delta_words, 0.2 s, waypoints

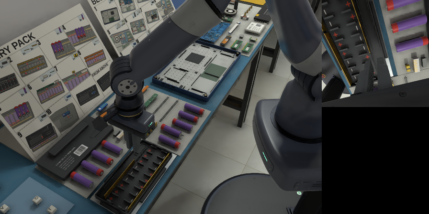R -79 621 531, 0 100 -1, -86 0 51, 10. Camera 687, -1 68 74, 100 1 0

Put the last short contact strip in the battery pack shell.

R right 21 up 2 away 52 tipaway 0 open 16
